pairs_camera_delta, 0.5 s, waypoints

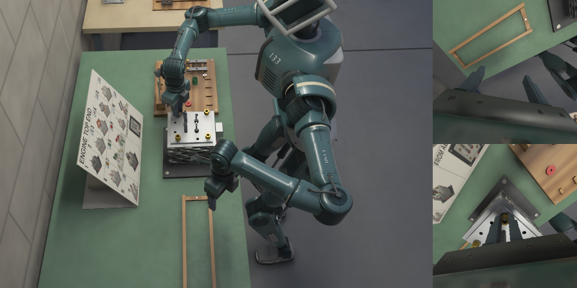R -139 -117 1660, -1 62 79, 50 -68 54, 16. L 17 153 1369, -1 61 79, 61 -62 49, 82. Base. Camera 1382, 1 -62 -79

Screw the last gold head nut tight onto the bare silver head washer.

R: position x=+1 y=+0 z=+0 rotation rx=-0.4 ry=+30.3 rz=+38.4 grip=+15 | L: position x=+0 y=+0 z=+0
